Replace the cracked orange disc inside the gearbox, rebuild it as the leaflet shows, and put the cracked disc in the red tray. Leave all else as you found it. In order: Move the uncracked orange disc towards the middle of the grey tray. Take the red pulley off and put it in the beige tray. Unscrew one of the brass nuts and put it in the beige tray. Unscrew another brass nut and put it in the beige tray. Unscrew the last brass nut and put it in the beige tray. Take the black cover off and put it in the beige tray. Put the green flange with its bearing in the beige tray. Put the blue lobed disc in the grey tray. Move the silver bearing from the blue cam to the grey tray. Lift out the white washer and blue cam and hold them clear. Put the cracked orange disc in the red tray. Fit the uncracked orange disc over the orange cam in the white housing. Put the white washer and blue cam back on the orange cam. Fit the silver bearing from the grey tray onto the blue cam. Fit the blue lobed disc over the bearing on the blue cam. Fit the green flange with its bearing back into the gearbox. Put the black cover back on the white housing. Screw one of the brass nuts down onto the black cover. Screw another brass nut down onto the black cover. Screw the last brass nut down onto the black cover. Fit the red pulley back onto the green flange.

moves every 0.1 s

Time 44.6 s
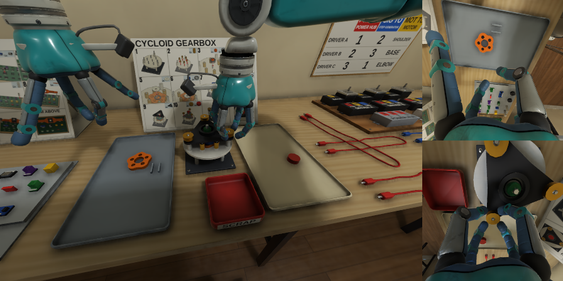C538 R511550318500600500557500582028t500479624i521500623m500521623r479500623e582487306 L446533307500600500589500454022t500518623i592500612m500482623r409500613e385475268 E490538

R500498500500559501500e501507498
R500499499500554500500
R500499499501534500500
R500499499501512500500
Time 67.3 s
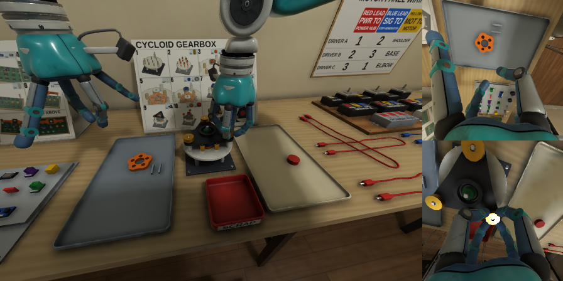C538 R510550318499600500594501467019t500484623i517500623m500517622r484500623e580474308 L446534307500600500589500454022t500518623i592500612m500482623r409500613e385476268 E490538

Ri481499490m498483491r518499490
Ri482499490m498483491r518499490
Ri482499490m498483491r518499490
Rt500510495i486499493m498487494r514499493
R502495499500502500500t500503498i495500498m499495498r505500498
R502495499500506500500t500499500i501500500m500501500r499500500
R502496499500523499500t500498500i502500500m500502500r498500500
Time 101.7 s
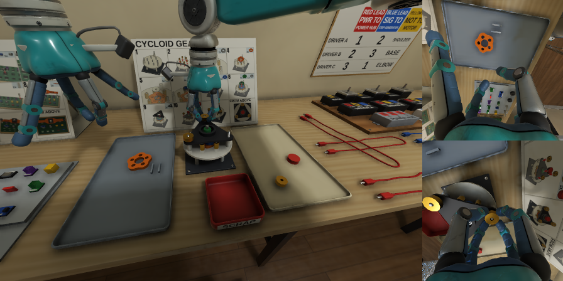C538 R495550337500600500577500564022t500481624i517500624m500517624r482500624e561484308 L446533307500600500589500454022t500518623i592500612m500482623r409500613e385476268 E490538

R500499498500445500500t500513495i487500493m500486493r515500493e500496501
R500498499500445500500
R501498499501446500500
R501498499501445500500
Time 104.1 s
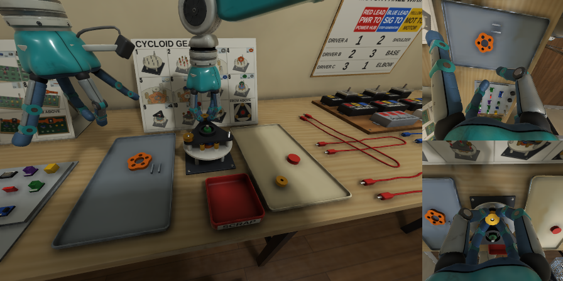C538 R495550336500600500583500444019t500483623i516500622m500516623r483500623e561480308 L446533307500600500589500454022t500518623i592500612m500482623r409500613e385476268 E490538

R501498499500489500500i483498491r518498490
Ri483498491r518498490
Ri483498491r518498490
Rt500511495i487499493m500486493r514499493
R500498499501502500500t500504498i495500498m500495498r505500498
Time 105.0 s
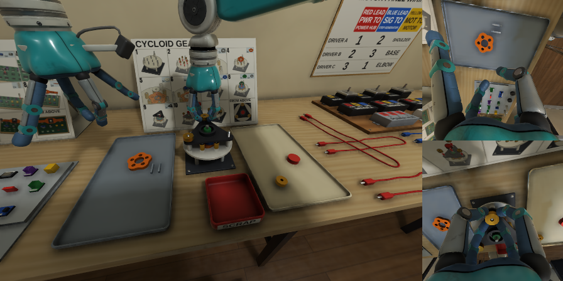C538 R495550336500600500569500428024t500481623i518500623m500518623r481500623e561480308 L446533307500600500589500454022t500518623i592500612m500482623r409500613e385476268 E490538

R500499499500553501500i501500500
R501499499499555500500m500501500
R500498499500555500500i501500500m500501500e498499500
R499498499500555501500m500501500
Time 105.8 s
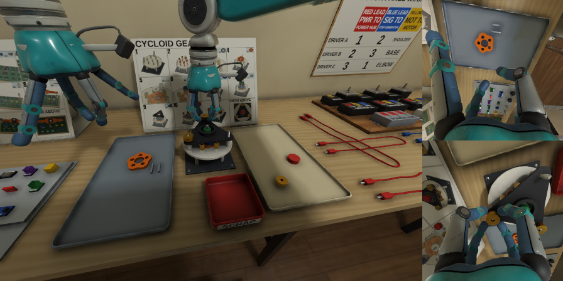C538 R495550336500600501417500444028t500479623i521500623m500521623r479500623e561480308 L446533307500600500589500454022t500518623i592500612m500482623r409500613e385476268 E490538

R500498499500555501500
R500499499499555500500
R500499499499555500500e498500500
R500499499500555501500
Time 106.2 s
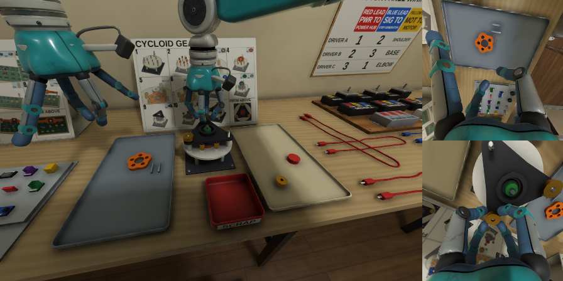C538 R495550336500600500401500513028t500479623i521500623m500521623r479500623e561481308 L446533307500600500589500454022t500518623i592500612m500482623r409500613e385476268 E490538

R500498499500555501500
R501498499500555500500
R500498499500554500500
R500499499500555501500e501500500
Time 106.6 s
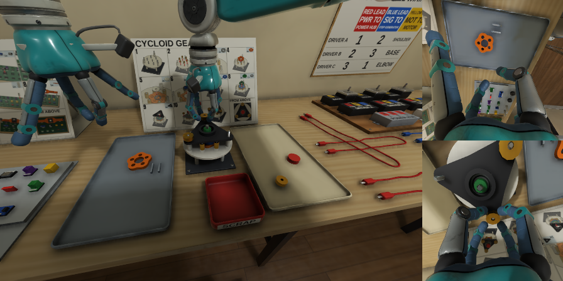C538 R495550336500600501452500588028t500479623i521500623m500521623r479500623e561482308 L446533307500600500589500454022t500518623i592500612m500482623r409500613e385476268 E490538

R500499499500555501500
R500498500500555500500
R500499499499555500500
R500498499500555501500e501501500
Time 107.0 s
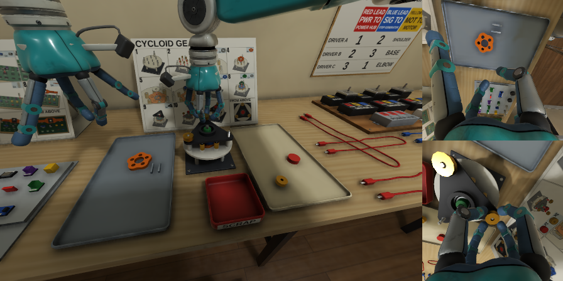C538 R495550336500600500532500595028t500479623i521500623m500521623r479500623e561483308 L446533307500600500589500454022t500518623i592500612m500482623r409500613e385476268 E490538

R500498499500555501500
R501498499500554500500
R501499499500551500500
R500499499500532501500
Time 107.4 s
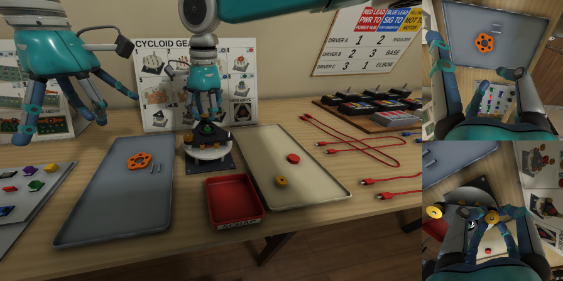C538 R495550336500600500591500542028t500479623i521500623m500521623r479500623e562484308 L446533307500600500589500454022t500518623i592500612m500482623r409500613e385476268 E490538

hold
hold
hold
R500498499500499499500t500506500i496500501m500495500r505500500
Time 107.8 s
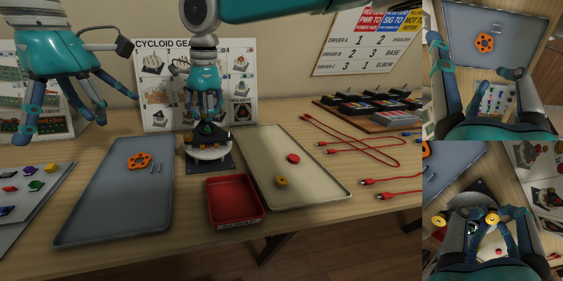C538 R495550336499600500594500533028t500479623i521500623m500521623r479500623e562485308 L446533307500600500589500454022t500518623i592500612m500482623r409500613e385476268 E490538

R500498499500494499500
R500499499501476500500t500506500i495500500m500495500r505500500e500496501
R501499500501458500500t500500499i494500500m500499500r505500500
R501499500500449500500t500505498i494500498m500494498r505500498
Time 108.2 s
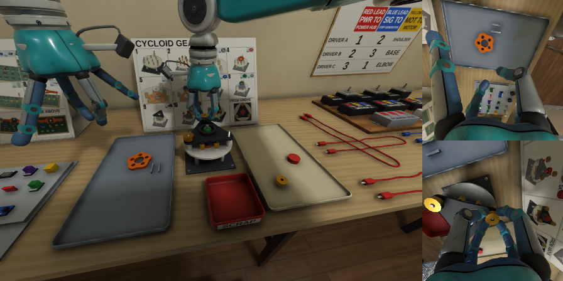C538 R495550336500600501578500563022t500482624i517500624m500518624r482500624e562483308 L446533307500600500589500454022t500518623i592500612m500482623r409500613e385476268 E490538

R501499499500447499500t500511495i488500494m500487494r512500494
R501499499500446499500t500516492i481500489m500481489r519500489e500496500
R501499499500445499500t500516492i480500488m500480489r519500489
R501498500500446500500t500515492
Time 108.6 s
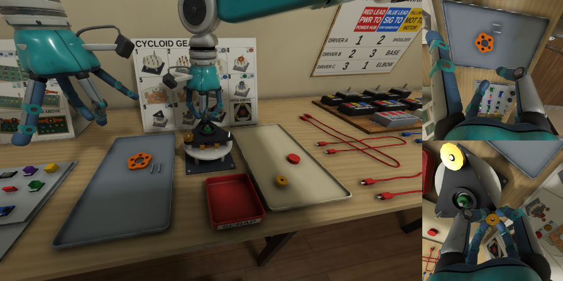C538 R495550336500600500497500600019t500484623i516500623m500516623r484500623e561482308 L446533307500600500589500454022t500518623i592500612m500482623r409500613e385476268 E490538

R501498500500445500500
R501498499501445500500e500496501
R501498499501446499500
R501498500501446499500
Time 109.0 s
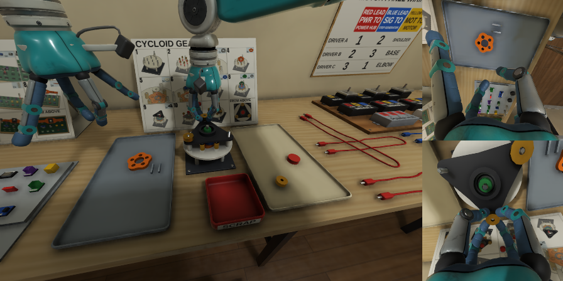C538 R495550336500600501425500566019t500484623i516500623m500516623r484500623e561482308 L446533307500600500589500454022t500518623i592500612m500482623r409500613e385476268 E490538

R501498500500445500500
R501498500500445500500e499496501
R501498500501445499500
R501498499501445499500
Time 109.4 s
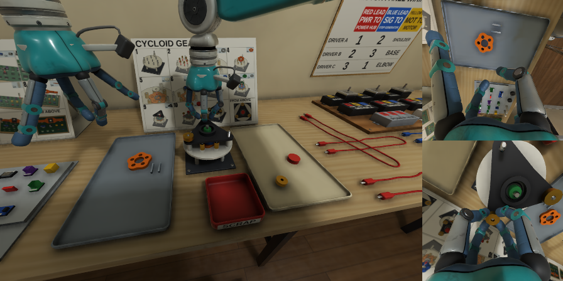C538 R495550336500600501401500489019t500484623i516500623m500516623r484500623e561480308 L446533307500600500589500454022t500518623i592500612m500482623r409500613e385476268 E490538

R501498499500446500500
R501498500500446500500
R501498500501446499500e500497500
R500498499501446499500
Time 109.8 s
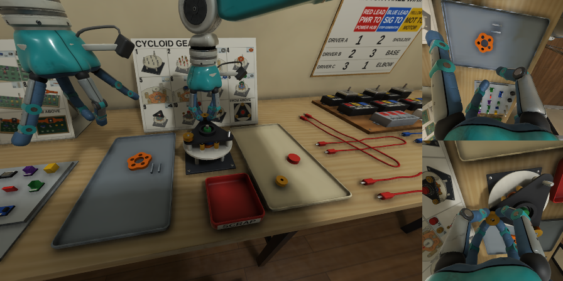C538 R495550336500600500432500427019t500484623i516500623m500516623r484500623e561480308 L446533307500600500589500454022t500518623i592500612m500482623r409500613e385476268 E490538

R500498499500445500500
R500498499500445500500e500498500
R500498499501446500500
R500498499501446500500 L500499499
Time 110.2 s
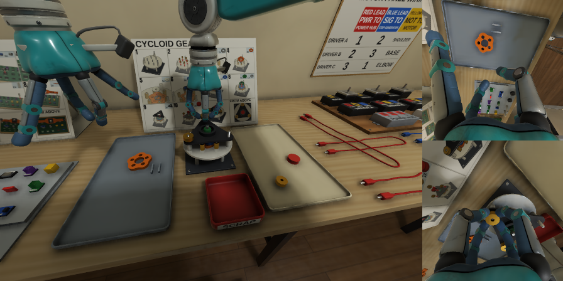C538 R495550336500600501518501402019t500484623i516500623m500516623r483500623e561480308 L446533307500600500589500454022t500518623i592500612m500482623r409500613e385476268 E490538

R500499499500445499500
R500499499500445499500e498497500
R500498499500449500500
R501497499500469500500
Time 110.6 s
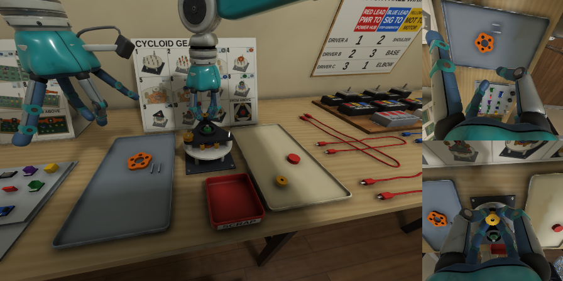C538 R495550336500600500581500441019t500484623i516500623m500516623r483500623e561479308 L446533307500600500589500454022t500518623i592500612m500482623r409500613e385476268 E490538

R501497499500489500500
R500496499
R501496499
hold
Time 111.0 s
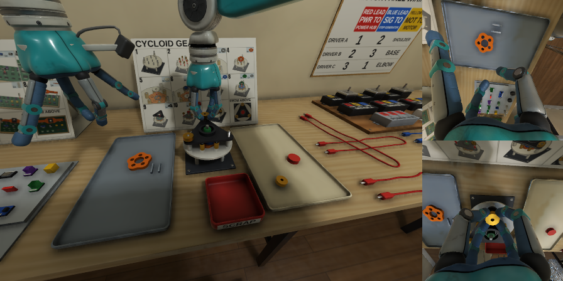C538 R495549336500600500583500444019t500484623i516500623m500516623r483500623e561479308 L446533307500600500589500454022t500518623i592500612m500482623r409500613e385476268 E490538

R500498499
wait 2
R502487498501503500500
R505477496500509500500
R513481490500526500500
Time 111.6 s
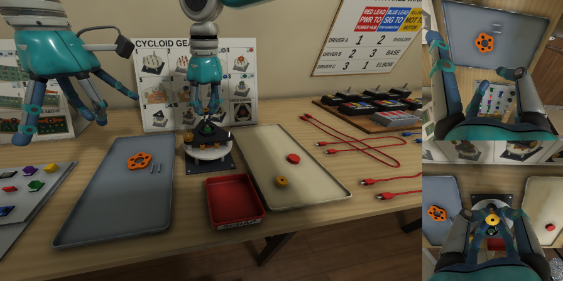C538 R496544336500600500579500439019t500484623i516500623m500516623r483500623e563476309 L446533307500600500589500454022t500518623i592500612m500482623r409500613e385476268 E490538

R520490485500543500500e524492502
R524496483500551501500i482500490m499480489e528494501
R525498483500553501500e530496499
R525499483499553500500e528498498
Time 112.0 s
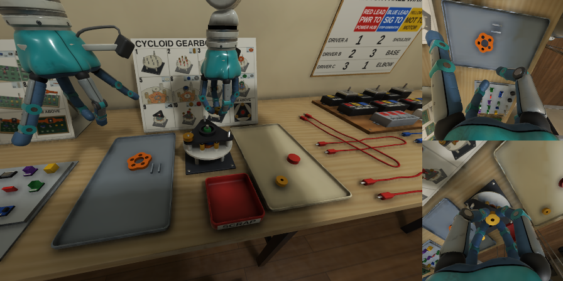C538 R506542329500600501521501402019t500484623i516500623m500516623r484500623e575474309 L446533307500600500589500454022t500518623i592500612m500482623r409500613e385476268 E490538

R524498483499553500500
R524499482499553500500
R524498483500553500500
R525498483500553500500
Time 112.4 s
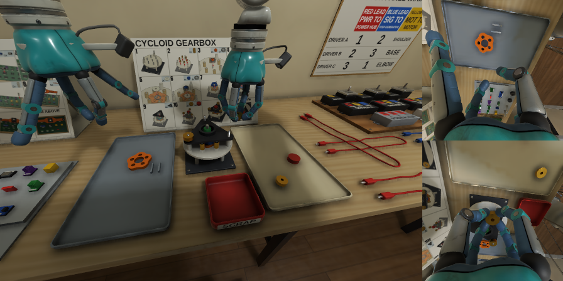C538 R516542322500600501444501417019t500484623i516500623m500516623r484500623e587473307 L446533307500600500589500454022t500518623i592500612m500482623r409500613e385476268 E490538

R524498483499553500500
R524499483499553500500e526498492
R525501482500551500500e526499491
R528509480500544500500e528504489
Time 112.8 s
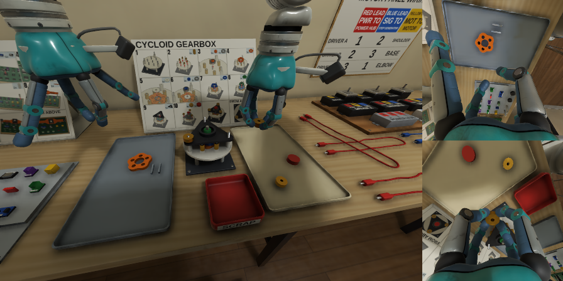C538 R527543315500600501402500482019t500484623i516500623m500516623r484500623e598473304 L446534307500600500589500454022t500518623i592500612m500482623r409500613e385476268 E490538

R531519478499535500500m499480488e529509487
R534525477499531500500
R534527476500528500500m499480488
R532524477500525500500m499480489
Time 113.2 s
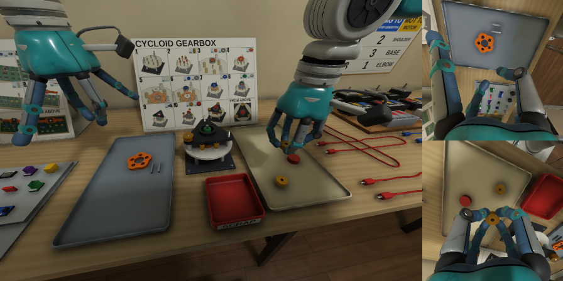C538 R542553306500600501405500530019t500484623i516500623m500516623r484500623e611478297 L446533307500600500589500454022t500518623i592500612m500482623r409500613e385476268 E490538

R528522481500522500500m499480489
R519520487500516500500m499480489
R511519492500509500500m499480489
R505519496500504500500m499480489
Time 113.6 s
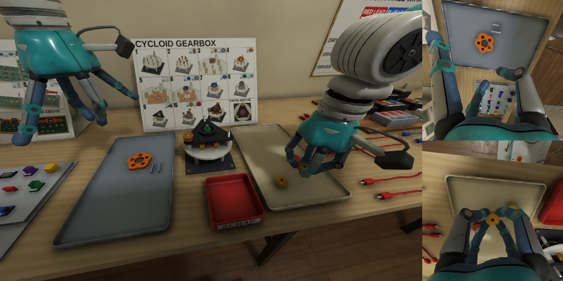C538 R551562300500600501415500553019t500484623i516500623m500516623r484500623e618483291 L446533307500600500589500454022t500518623i592500612m500482623r409500613e385476268 E490538

R502519499m499480489
R500514500m499480489
R499508500m499480489
R500505499m498480489
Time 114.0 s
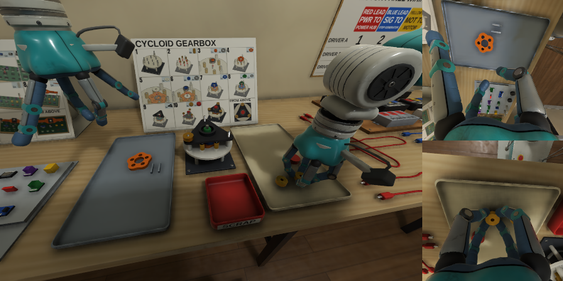C538 R551569300500600501416500554019t500484623i516500623m500516623r484500623e618487291 L446533307500600500589500454022t500518623i592500612m500482623r409500613e385476268 E490538

R500504499m498480489
R500502499m498480489
Rm498480489
Rm498481489
Rm498480489
Ri482499490m498480489
Ri482499490m498480489
R500501499i482499490m498481489r519499489
Ri482499490m498481489r519499489
Ri482499490m498481489
Rm498481490r519499490
Rm498481490r519499490
Ri482499491m498481490r519499490
Ri482499491m498481490r519499490
Rt500511495i486499494m498485493r515499493
Rt500504498i495500498m499495498r505500498
Rt500499500i501500500m500501500r499500500
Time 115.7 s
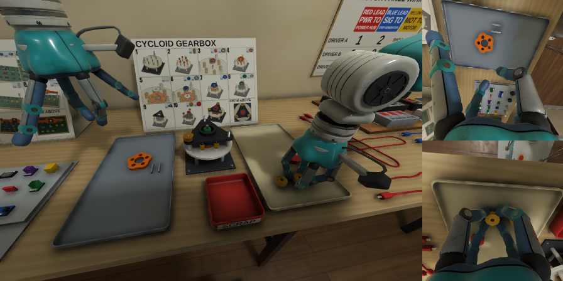C538 R551571300500600501415500553020t500484623i516500623m500517623r483500623e618488291 L446533307500600500589500454022t500518623i592500612m500482623r409500613e385476268 E490538

Rt500498500i502500500m500502500r498500500
Rt500497500i503500500m500503500r497500500
Rt500496500i504500500m500504500r496500500
Rt500494500i505500500m500505500r495500500
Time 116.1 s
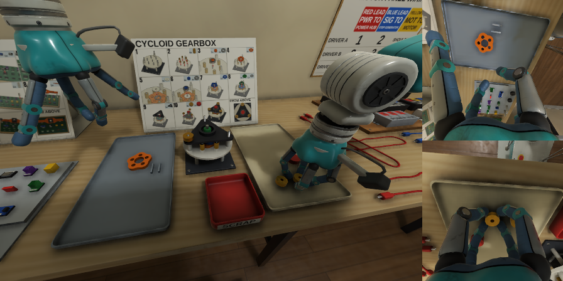C538 R551571299500600501415500553026t500481623i519500623m500520623r479500623e617488291 L446533307500600500589500454022t500518623i592500612m500482623r409500613e385476268 E490538

Rt500494500i505500500m500503500r497500500
Rt500494500i505500500m500502500
Ri504500500
R501498500i502500500
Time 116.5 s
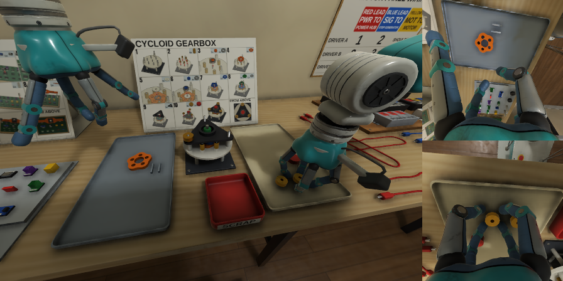C538 R551571299500600501415500553035t500474623i524500623m500523623r477500623e617488291 L446533307500600500589500454022t500518623i592500612m500482623r409500613e385476268 E490538

R500489500500501500500i499500500m500498500r502500500
R498478500500502500500t500507498i490500497m500490497r509500497
R493471500500505500500t500513495i483500493m500483493r516500493
R485468502500511500500t500501500i499500500m500500499r501500500e492486509
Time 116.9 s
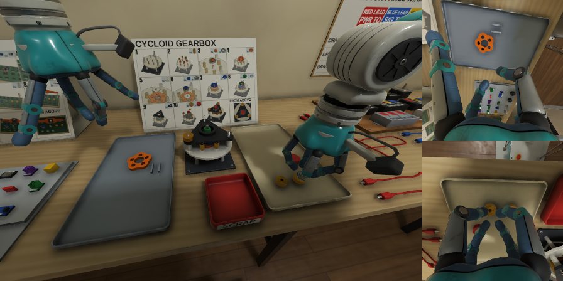C538 R549562300500600500419500559016t500482620i514500619m500512619r487500619e618484292 L446533307500600500589500454022t500518623i592500612m500482623r409500613e385476268 E490538

R475469505500519500500i507500503m500509503r492500503e484491514
R466471507500525500500t500494503e475496518
R462472508500529500500
R461472509500531500500
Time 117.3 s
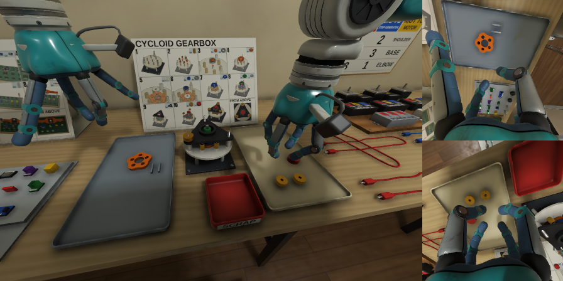C538 R534549303500600500448500585033t500476623i523500623m500523623r477500623e607481299 L446533307500600500589500454022t500518623i592500612m500482623r409500613e385476268 E490538

R459477509500535500500m500501500
R456482509501539500500
R455489510501544500500
R455495510500547501500
